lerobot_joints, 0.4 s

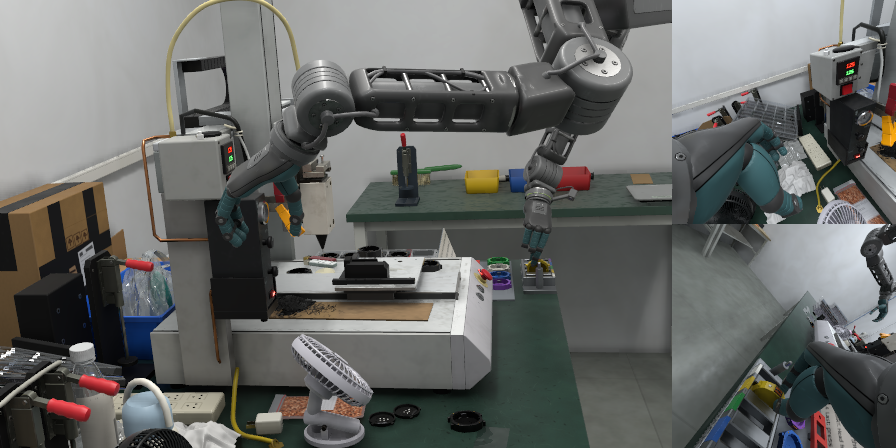R joints 37 51 -107 79 -34 29 26, 247 -237 62, 18 19 -97, -46 88 9, 2, tips 15 35 124, 16 59 126, 7 45 66, -10 41 59. L joints -40 30 63 94 78 -66 -17, 230 690 367, 16 -29 -94, -88 -48 0, 60, tips 15 -9 125, 21 -84 125, 5 -84 125, -13 -85 122. Torso joints 621. Base. Camera -503 1477 629, 60 -77 -24, -80 -60 -7
{"right_j1.pos": 36.6, "right_j2.pos": 51.3, "right_j3.pos": -107.4, "right_j4.pos": 78.6, "right_j5.pos": -33.9, "right_j6.pos": 29.0, "right_j7.pos": 26.1, "right_grip.pos": 2, "right_thumb_x.pos": 15.0, "right_thumb_y.pos": 35.2, "right_thumb_z.pos": 124.4, "right_index_x.pos": 15.6, "right_index_y.pos": 58.9, "right_index_z.pos": 125.9, "right_middle_x.pos": 6.7, "right_middle_y.pos": 44.6, "right_middle_z.pos": 66.0, "right_ring_x.pos": -10.1, "right_ring_y.pos": 41.3, "right_ring_z.pos": 59.4, "left_j1.pos": -39.8, "left_j2.pos": 30.2, "left_j3.pos": 63.1, "left_j4.pos": 94.3, "left_j5.pos": 77.6, "left_j6.pos": -66.4, "left_j7.pos": -17.2, "left_grip.pos": 62, "left_thumb_x.pos": 14.7, "left_thumb_y.pos": -9.3, "left_thumb_z.pos": 124.6, "left_index_x.pos": 21.1, "left_index_y.pos": -83.8, "left_index_z.pos": 125.1, "left_middle_x.pos": 4.5, "left_middle_y.pos": -83.9, "left_middle_z.pos": 125.1, "left_ring_x.pos": -12.7, "left_ring_y.pos": -85.0, "left_ring_z.pos": 121.7, "t1.pos": 620.6, "forward.pos": 0.0, "left.pos": 0.0, "turn_left.pos": 0.0}

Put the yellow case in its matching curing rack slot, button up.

{"right_j1.pos": 36.6, "right_j2.pos": 51.3, "right_j3.pos": -107.3, "right_j4.pos": 78.6, "right_j5.pos": -33.9, "right_j6.pos": 29.0, "right_j7.pos": 26.1, "right_grip.pos": 7, "right_thumb_x.pos": 14.9, "right_thumb_y.pos": 31.7, "right_thumb_z.pos": 124.7, "right_index_x.pos": 14.6, "right_index_y.pos": 62.3, "right_index_z.pos": 125.7, "right_middle_x.pos": 6.7, "right_middle_y.pos": 44.5, "right_middle_z.pos": 65.8, "right_ring_x.pos": -10.1, "right_ring_y.pos": 41.3, "right_ring_z.pos": 59.3, "left_j1.pos": -39.8, "left_j2.pos": 30.2, "left_j3.pos": 63.2, "left_j4.pos": 94.3, "left_j5.pos": 77.6, "left_j6.pos": -66.3, "left_j7.pos": -17.2, "left_grip.pos": 62, "left_thumb_x.pos": 15.0, "left_thumb_y.pos": -9.4, "left_thumb_z.pos": 124.6, "left_index_x.pos": 21.1, "left_index_y.pos": -84.0, "left_index_z.pos": 125.1, "left_middle_x.pos": 4.5, "left_middle_y.pos": -84.1, "left_middle_z.pos": 125.1, "left_ring_x.pos": -12.8, "left_ring_y.pos": -85.3, "left_ring_z.pos": 121.7, "t1.pos": 620.6, "forward.pos": 0.0, "left.pos": 0.1, "turn_left.pos": 0.0}
